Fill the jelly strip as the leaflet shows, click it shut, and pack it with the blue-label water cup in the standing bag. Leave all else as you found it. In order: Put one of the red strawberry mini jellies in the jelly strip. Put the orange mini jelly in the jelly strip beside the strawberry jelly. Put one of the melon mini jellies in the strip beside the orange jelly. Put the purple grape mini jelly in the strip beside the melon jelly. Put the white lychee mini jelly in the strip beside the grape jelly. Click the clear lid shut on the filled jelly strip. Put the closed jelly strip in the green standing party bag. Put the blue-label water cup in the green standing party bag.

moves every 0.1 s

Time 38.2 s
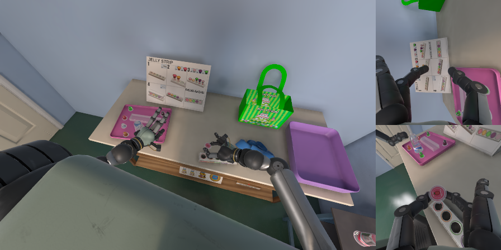C554 R523668333433555549564510576018t500480644i523584643m500516646r477584643e590628224 L462651350551535578482594470039t500529645i523398629m500472647r477397629e368587263 E522555

R480524494501494489500 L457510504477466476500e498500482
R481522494501494489500 L456510504479466475500
R488513496500496493500 L455511504481465474500
R497504498 L456512504484464474500
L455512505486463473500
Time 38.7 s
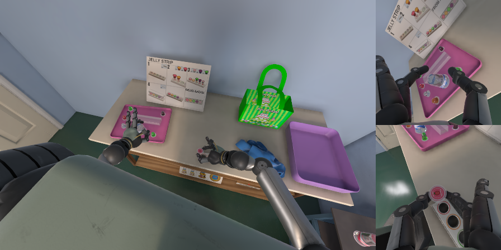C554 R515678331438564545559500581018t500480644i523584643m500516646r477584643e586629227 L437658353518549585554567450039t500529645i523398629m500472647r477397629e368587254 E522555

L455512505488464473500
L453512505491463473500
L453513505493462474500e506510485
L453514506493462475500e508512488
L456516507494465478500e511516490
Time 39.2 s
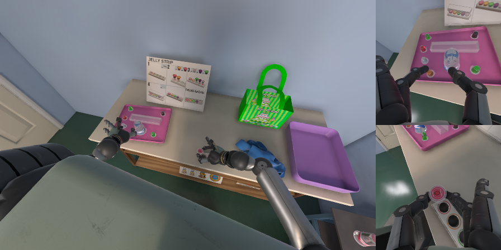C554 R515678331438564545559501581018t500480644i523584643m500516646r477584643e586629227 L411665356487562578598521499039t500529645i523398629m500472647r477397629e371591245 E522555

L468526508496476486500e513521497
L482535509498488493500e514523506
L493524506
L499508501
hold
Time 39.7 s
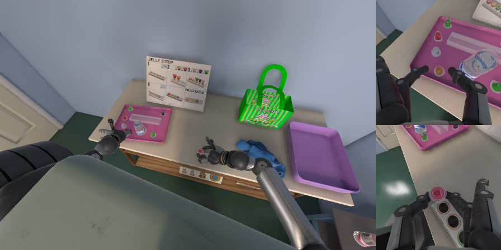C554 R515678331438564545559501581018t500480644i523584643m500516646r477584643e586629227 L400678359479567571597507522039t500529645i523398629m500472647r477397629e376600245 E522555

hold
hold
hold
hold
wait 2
R509503497 L500511504499499500500t500497500m500504500
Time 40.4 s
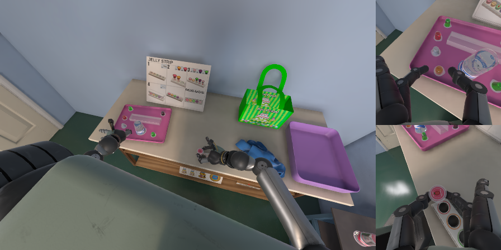C554 R515678331438564545559501581018t500480644i523584643m500516646r477584643e586629227 L401678359479567571597507522039t500529645i523398629m500472647r477397629e376600245 E522555

R517508496501500499500 L498523509t500499500m500503499
R516513497 L498523509t500495499i500501501m500508498r500502501
R509513498 L500518505t500498500i500500499m500502500r500501500e507509507
R503511498 L500513501m500502500e505506505
R501508498 L500508499t500494499i500501501m500507498r500502502e503504502
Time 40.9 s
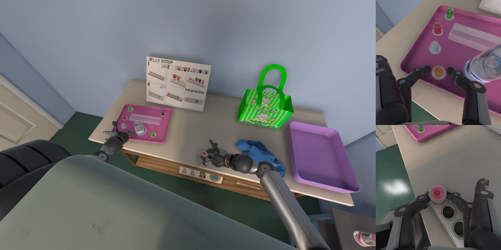C554 R521684330438564545559499581018t500480644i523584643m500516646r477584643e588629225 L399689362478567571597507523031t500526645i523400631m500477646r477399630e381606249 E522555

R500504499 Lt500501500i500497498m500499500r500498499
R500501499 Lt500497499i500497497m500504499r500500501
L500499499t500501501i500497497m500496502r500499499
Li500497497
Lr500499499
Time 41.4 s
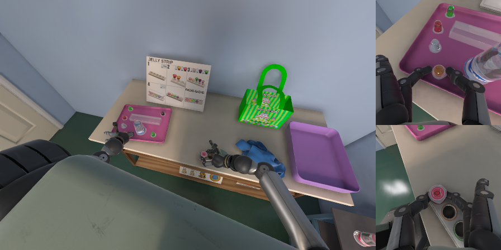C554 R521686330438564545559499581018t500480644i523584643m500516646r477584643e588629225 L399690362478567570597507523028t500525645i523401632m500478646r477398630e381606249 E522555

hold
Rt500503499i500502499m500494498r500502499 L501499499t500497500i500497497m500504500
Rt500501500i500501500m500499500r500501500 L501501500t500495500m500506500
R501500499t500499500m500501500 Lt500495500
R500501499 Lt500499500m500502500
R500500499t500499500i500499500m500501500r500499500 L500499499t500496499i500497498m500507498r500502502
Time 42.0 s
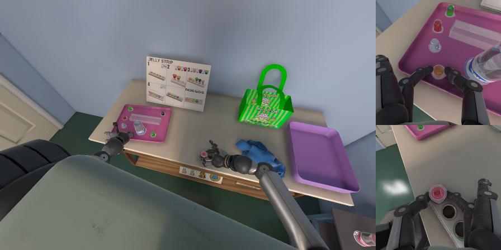C554 R521686330438564545559499581021t500479645i523584643m500518647r477584643e587629225 L400690362478568570597507523021t500521645i523401632m500482647r477397629e382607250 E522555

Rt500498500i500501500m500501500r500501500 Lt500493498i500501500m500511496r500506505
R501498499t500494500i500503498m500506500r500503498 Li500505504
Rt500491500i500511493m500510500r500511493 L501499499t500492498i500506505r500506505
Rt500489500i500512492m500511500r500512492 Lt500493498i500506505r500506505
Ri500510493r500510493 Lt500494498i500507505m500508497r500506505
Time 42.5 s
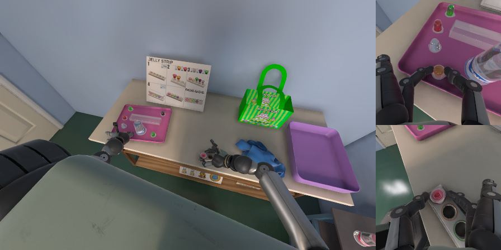C554 R521686330438564545559499581038t500471645i523592638m500527647r477592638e588629226 L400691363478567571597507523018t500520645i523405636m500484646r477404635e382607250 E522555

Rt500496500i500506495r500506495 Li500504503r500507505
Ri500505496r500505496 Li500503502r500503502
hold
R500495499 L500496499i500501500r500501500
R500489499i500504496r500504496 L500490499r500502501
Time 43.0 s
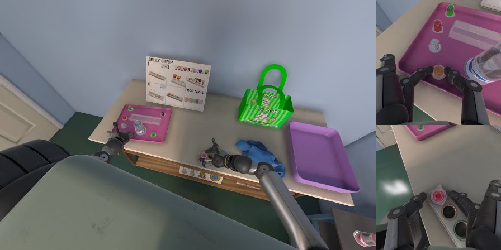C554 R521685330438564545559499581045t500467645i523599632m500531647r477599632e588629225 L400690362478568570597507523018t500520645i523411640m500484646r477410639e381607249 E522555

R501484499 L501476499i500502501r500503502
R502482499i500503497r500503497 L502459498i500504502r500504502e485481496
R503481499500500501500 L510451497502506504500e480474498
R504481500500501502500 L523453494506518511500i500504502r500502501e479470501
R506483500500502504500 L533459493509527516500i500503502r500503501e481470505
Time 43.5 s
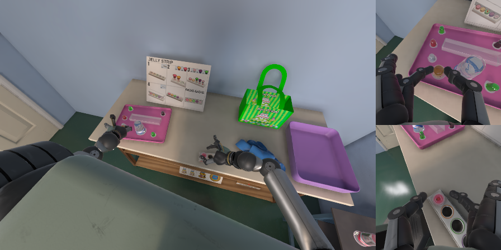C554 R522676330438564546559500580046t500467645i523599632m500531647r477599632e590628225 L405670362482563575598514511018t500520645i523415641m500484646r477415642e373596248 E522555

R509484500500503506500 L537463493510530519500e484473509
R511485500500504506500i500504496r500504496 L541466492510532522500
R512486501500504507500 L544470492509534524500
R512487501500504507500 L545473492510535526500
R512486501500504507500 L547476492513536528500e493482523
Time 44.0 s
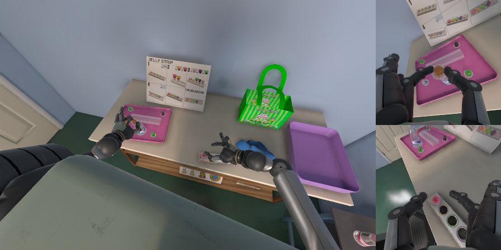C554 R527668331434556550564508576046t500467645i523600632m500531647r477600632e592627222 L428653359511548587573555460018t500520645i523417643m500484646r477418643e366583255 E522555

R512486501499504508500 L548479491516536528500
R513487501499504508500 L548481492518535528500
R513487501500504508500 L548484492520535528500
R513487501500504508500 L548486492523535527500
R513487501500504508500 L548489492525534526500
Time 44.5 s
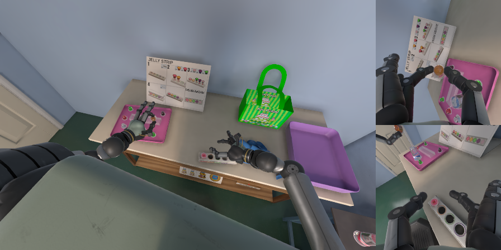C554 R534660333430547554568519571046t500467645i523600632m500531647r477600632e594627219 L455643356546535581501592460018t500520645i523417643m500484646r477418643e365579266 E522555

R513487501499504508500 L548491493527533525500m500507498
R513487501499503509500 L549493493530531523500
R514487502500503509500 L551495493532530521500
R514488501500503509500 L552497492533527518500
R513488501499503509500 L553499492534524516500
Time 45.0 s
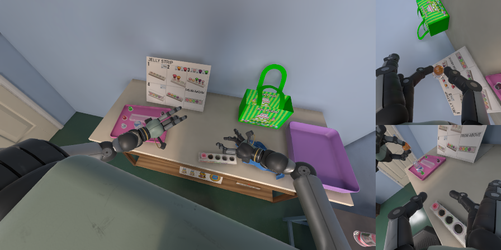C554 R541653334427536558568531566046t500467645i523600632m500531647r477600632e596626217 L484640352576521561454584528018t500520645i523417643m500483647r477418643e371589273 E522555

R513488501499504509500 L554500492535521514500t500495499i500499499r500499500
R514488501499503509500 L555501493536519512500
R514489501499503509500 L555503493536517511500r500499499
R514489502499503509500 L555504492536515510500m500507498r500499499
R514489501499502510500 L554505492537513510500t500496498i500498499m500506498r500498499
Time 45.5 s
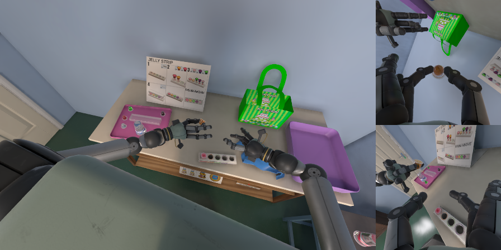C554 R548647335425525562565544561046t500467645i523600632m500531647r477600632e596626216 L514641349591506541459533585019t500520645i523416642m500483647r477417642e387607282 E522555

R514488501500502510500 L553505492537511509500i500497499r500497499
R513488501499502509500 L553505493537509508500t500497499i500496498m500505499r500496498
R513488502499502509500 L554505492537508508500i500497498m500506498
R510490501500502507500 L542504493529506507500t500495499i500499499m500507498r500499499
R505495500500501504500 L519501496514503504500i500501500r500501500
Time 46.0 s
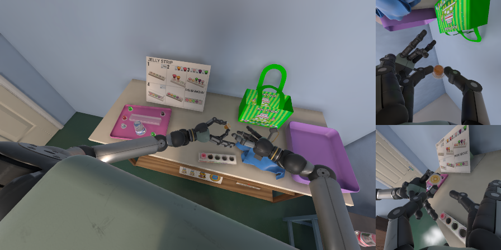C554 R555641337424513564559556558046t500467645i523600632m500531647r477600632e596626216 L541644345596499527475466591019t500520645i523412640m500483647r477412640e407617293 E522555

Lr500501501
Lt500496499
Lm500506498
Lt500497499i500498499r500499499
L500500500i500497498m500505499r500497498
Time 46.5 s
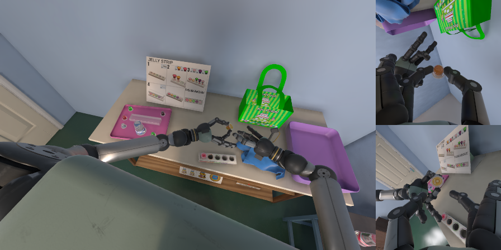C554 R556640337424513564559557558046t500467645i523600632m500531647r477600632e596626216 L542644345597500526476463590019t500520645i523413640m500483647r477413641e408617294 E522555

R499500499 L499500500i500496498r500496497
Li500496498m500504499r500496498
Lt500498499i500497498r500497498
Li500497498r500497498
Li500497498m500503499r500497498
R498500501t500501500i500503497m500498500r500503497 Li500496498r500496497
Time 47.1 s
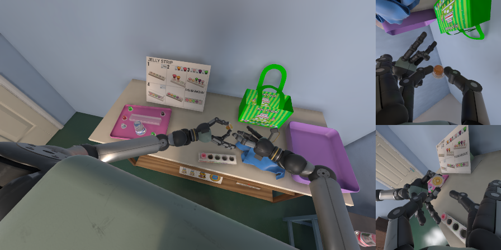C554 R555641337424513564559557558046t500467645i523600632m500531647r477600632e596626216 L542644345597500526476463590019t500520645i523407637m500483647r477407637e408617294 E522555

R488499512t500505500m500495500 Lm500504498r500498498
R478499522500500499500 Lt500497499i500500499m500505498
R479499520 Li500500499m500506498r500501501
R485501512t500503500i500503497m500494499r500503497 Lt500495499i500502501m500507498r500503502
R493500505t500501500i500504497m500499500r500504497 Lt500495498i500505503m500508497r500505503
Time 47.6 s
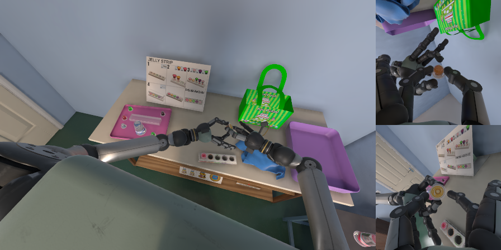C554 R547641345424513564559556558036t500472645i523599632m500525647r477599632e592627224 L542644345597500526476464590019t500520645i523405635m500483647r477406636e408617293 E522555

R498499500t500501500i500502498r500502498 Lr500507504
Ri500504496r500504496 Li500505504r500505503
Ri500502498r500502498 Li500504503
Rt500501500m500498500 Lt500494498i500505503m500509497r500503502
Rt500504500m500495500 Li500506503m500510497r500504503
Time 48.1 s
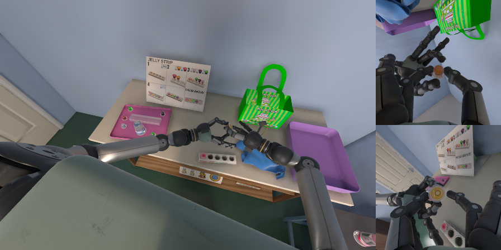C554 R547641345424513564559556558034t500473645i523602629m500525647r477602629e592627224 L542644345597500526476463590018t500520644i523413640m500484646r477413640e408617294 E522555

R500500499500501500500m500495500 Lt500493498i500506503r500505503
Rt500504500m500495500 Li500506503r500506503
Rt500504500m500495500 Li500505503r500506503
Rt500504500 Lt500494499m500509497
Rt500504500m500498500 Lt500495499i500501501r500501501
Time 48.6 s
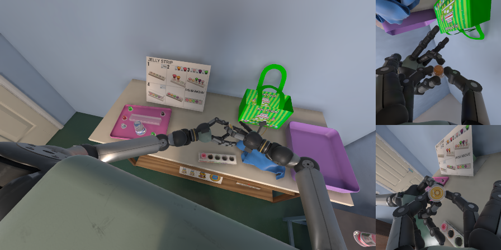C554 R547641345425513565559556557022t500478645i523603629m500517647r477603629e591627224 L542644345597500526476463590018t500519645i523420644m500483647r477421644e408617294 E522555

Rt500501500m500497499 Li500499499m500508497r500499499
Rt500504498i500496503m500491496r500496503 Lt500496499i500497498m500507498r500497498
Rt500508497i500494505m500485494r500494505 Li500495497m500506498r500495498
Ri500494505m500487495r500494505 Lt500497499i500494497m500505498r500494497
Rt500509497i500494505m500486495r500494505 Li500494497r500494497
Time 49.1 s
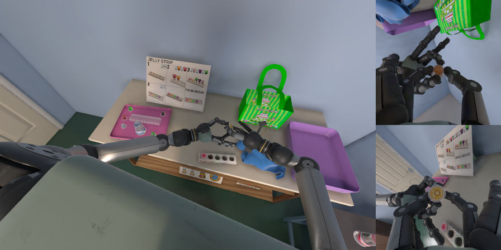C554 R547641345425513565560556557018t500479644i523598633m500515646r477598633e591627224 L542644345597500526476463590019t500520645i523416642m500483647r477416642e408617294 E522555

Ri500494505r500494505 Li500494497m500505498r500494497
Ri500493505r500493505 Li500495497r500495497
Rt500509497i500493504r500493504 Lm500506498
R500498498i500493504m500487495r500493504 Lm500507498r500498498
Ri500493504r500493504 Li500501500r500501500
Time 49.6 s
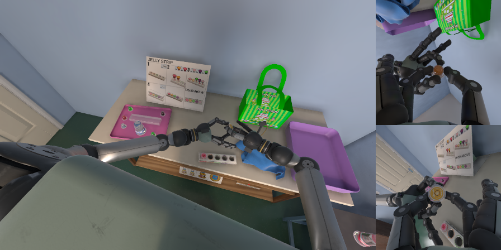C554 R547641345425513565560556557018t500479644i523588640m500515646r477588640e591627224 L542644345597500526476463590019t500520645i523410638m500483647r477410639e408617294 E522555

Ri500493504m500488495r500493504
Rt500508498i500493504r500493504 Li500501501
hold
hold
L500500499t500498499m500503499
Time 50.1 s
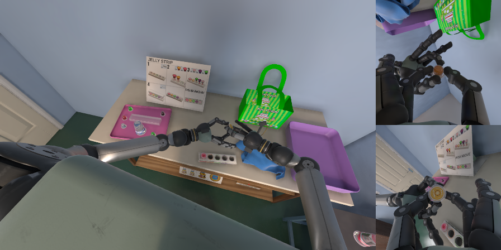C554 R547641345425513565560556557018t500480644i523579645m500515646r477579645e591627224 L542644345597500526476463590019t500520645i523411639m500483647r477411639e408617294 E522555

R499500498t500507498i500499500m500489496r500499500 L500501499t500499500m500500501
Lt500501500m500499500
R501499498t500506498i500499500r500499500 L496501500i500500499
R510493494i500499500m500489496r500499500 L478504501496499500500t500502500m500499499
R518488489 L458506504490498499500t500502500
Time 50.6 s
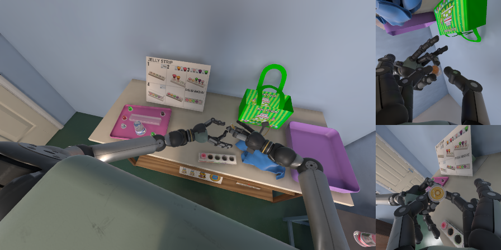C554 R550639343425513565560556557018t500480644i523578645m500516646r477578645e592627222 L535646346596501527475468591022t500521645i523412639m500481647r477411639e405616292 E522555

R510491488501498495500m500490497 L451501510481496498500t500505500i500496498m500495500r500497498
R498499490502497489500 L452496517473493497500t500508500i500491495m500492500r500492495
R489507493502496486500 L453496521470491496500i500490493m500492500r500491494
R485514494502495486500 L453498522470490495500t500505500i500492494r500491493
R483517494502495486500t500505499m500491497 L453500523469488494500i500496496r500494495e476481492
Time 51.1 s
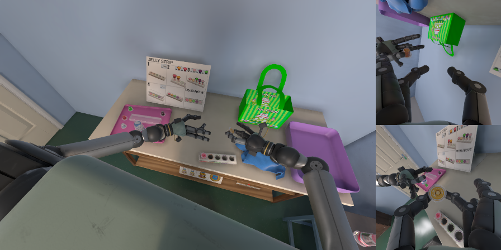C554 R547643339425527561566541563018t500480644i523577645m500516646r477577645e597625221 L508646356591511539460519589038t500529645i523402633m500473647r477401632e388606286 E522555

R483520494501495485500 L453501522469487493500i500497497r500495496e477480492
R482522493501494485500t500504499i500501500r500501500 L452502522470485492500i500496496e480481491
R483523493502493486500m500492497 L453503521471484492500i500496496
R484524493502493487500i500502499m500493497r500502499 L454504521471483491500i500496496
R484524494501494488500t500504499i500503499m500493498r500503499 L455505521472481491500
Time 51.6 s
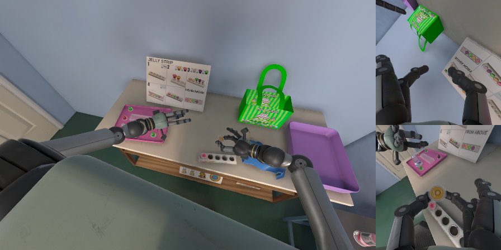C554 R537657336428545553566521572018t500480645i523579645m500516646r477579645e597625223 L482648369580523556446568549039t500529645i523402633m500472647r477397629e377595281 E522555

R484525495501494488500i500503498r500503498 L454507521472478489500
R484525494501493488500i500503498r500503498 L454507521473476486500
R485525494501492488500 L455508522474474484500
R486525494501493488500t500503499i500502499m500493498r500502499 L455508522475473482500i500496497
R485525494501493489500i500502499m500494498r500502499 L455509521476471479500
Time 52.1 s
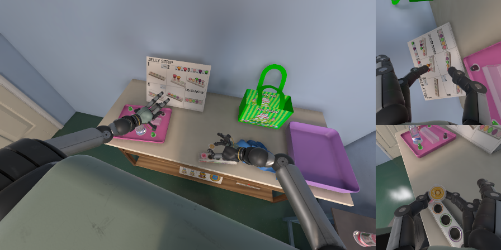C554 R529672333434559545559505581019t500480645i523583642m500516647r477583642e594626227 L456653381557535574464592485039t500529645i523402633m500472647r477397629e373591275 E522555

R486524494500493490500i500503499r500503499 L455510521478469477500
R492514497500495494500i500503499m500495498r500503499 L456510520480469476500i500496496
Rt500503499i500503499r500503499 L456510521481468474500
Ri500502499r500502499 L455510522482466472500i500496497e512521490
L456510522485466471500i500497498e515524492
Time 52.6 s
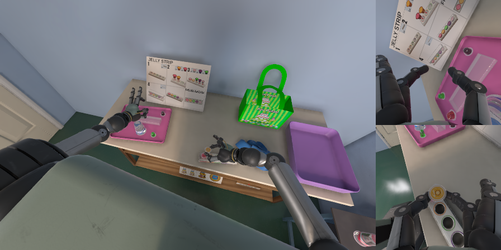C554 R526677332436564542554500584019t500479645i523587641m500516647r477587641e592626230 L430659393526543587532581450039t500529645i523399631m500472647r477397629e376599268 E522555

Rt500504499m500492498 L456511522488466469500i500497497e520527494
Ri500499500r500499500 L456511522490465468500
Rt500505498i500498501r500498501 L457510521491465468500i500498498
Rm500493498 L459510520491465469500
Rt500504499m500494498 L461510520492464469500
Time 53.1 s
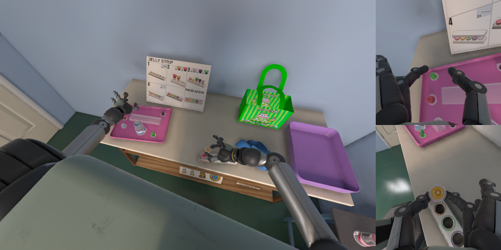C554 R526677332436564542555500584018t500480644i523585641m500516647r477585641e593626230 L405666405496552586593533485039t500529645i523399631m500472647r477397629e390614267 E522555

Rt500503499i500502499m500495498r500502499 L465512519493466471500e533520520
Ri500504498r500503498 L475525516495477480500e527513524
R500499498t500502499i500504497r500504497 L485534514498488490500e522507523
Ri500504498r500504498 L494524507
Rt500503499m500494498 L499506502
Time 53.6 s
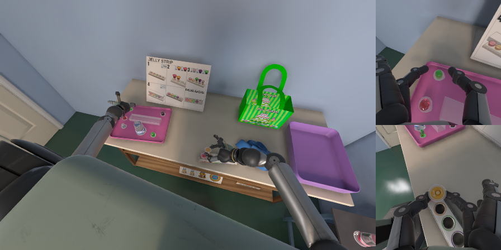C555 R526677332436564542555500584019t500479644i523590639m500516647r477590639e593626229 L394679411485559580599506514039t500529645i523399630m500472647r477397629e403621277 E522555

Rt500504499i500499500m500493498r500500501
Rt500505499i500498501m500492497r500497502
Ri500498501r500498501
Ri500495503
R501500500r500499501 L500498499
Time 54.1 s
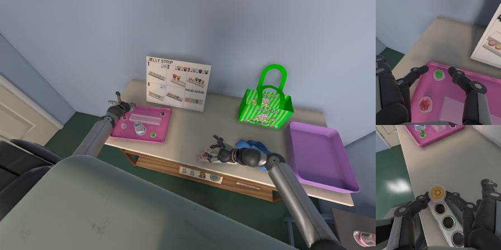C554 R526677332436564542555500584018t500479645i523587641m500516647r477588640e593626230 L394679411485559580599507513039t500529645i523399630m500472647r477397629e403621277 E522555

Ri500496502m500493498r500497501
Rt500504499i500499500r500498501
Ri500501499m500494498r500501499 L501498498
Ri500502499r500500499
Rt500503499i500503499r500501499
R504503497i500503498m500495498r500501499 L500505500t500496500i500499499m500504500
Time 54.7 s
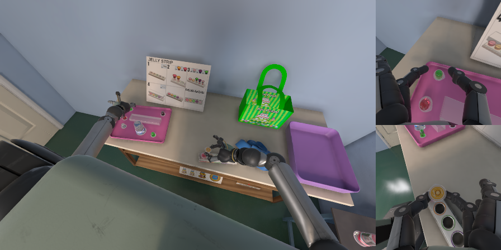C554 R526677332436564542555500584019t500479645i523586641m500516647r477586640e593626230 L395678411485558580599507513039t500529645i523399630m500472647r477397629e403621277 E522555

R511509492500501500500i500503498r500503499 L500516502t500497499m500504499
R514513490 L501522504500499500500t500494499i500501500m500510498r500502502
R511514493m500494498 L501520504t500498500i500498498m500502500r500500499
R505513496t500504499m500493498r500499500 L500515502t500497499i500498498m500504499r500501500
R501511497i500499501 L500510500t500500501i500497498m500498501r500499498
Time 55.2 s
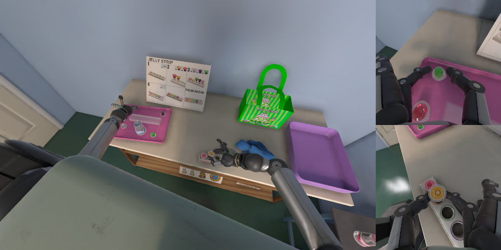C554 R531684329436564542555500583019t500479645i523589639m500516647r477589640e593626226 L394689413484559579599507514028t500525645i523401633m500479646r477400632e407622282 E522555

R500506498i500498501r500498501 L500505499r500498498
R500502499 Li500496496r500498498
L501499499
Li500498498
Ri500501500m500494498 Lr500498498
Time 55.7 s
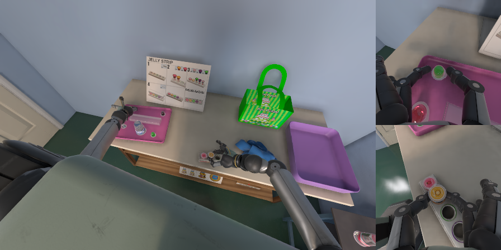C554 R531686329436564542555500583019t500479645i523587640m500516647r477587640e593626226 L394690413484559580599507514030t500525645i523398629m500477647r477403634e408622283 E522555

Rt500502500m500497499 L500499499t500495500m500503500r500494495
Rt500499500i500499500m500499500 L501501499t500494500m500505500
R500500499i500499500m500501500 L501501499t500494500m500505500
L501500499t500497499m500503499
Rt500499500m500501500 Lt500494498i500503502m500508498r500501500
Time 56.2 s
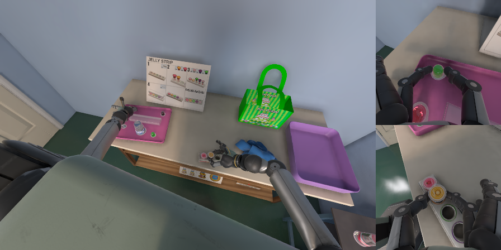C554 R531686329436564542555500583021t500478645i523587640m500517647r477587640e593626226 L394691414484559579599507514021t500520645i523397629m500481646r477398629e409622284 E522555

Rm500501500 Lt500491497i500506505m500512496r500505504
Rt500495500i500501500m500505500r500501499 Lt500493498i500506505m500509497r500506505
R501498498t500492500i500508495m500510500r500508495 Li500506505m500509497r500506505
Rt500489500i500510494m500512500r500511492 Li500506505m500508497r500506505
Rt500491500i500511493r500511492 Lt500494498i500507505r500507505
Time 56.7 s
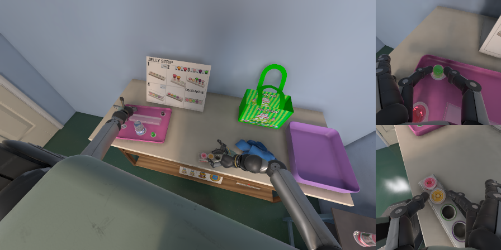C554 R531686329436564542555500583040t500470645i523595635m500528647r477595635e593626226 L394691414484559579599507514018t500519645i523406636m500483646r477406636e409622284 E522555

Ri500508494m500505499r500508494 Li500507504r500507505
Rt500498500i500505496r500506496 Li500507504
Rt500501500i500503497 Li500507504r500504502
R500495499t500501500i500503497r500501499 L500495499
R500489499 L500490499i500506503r500502501
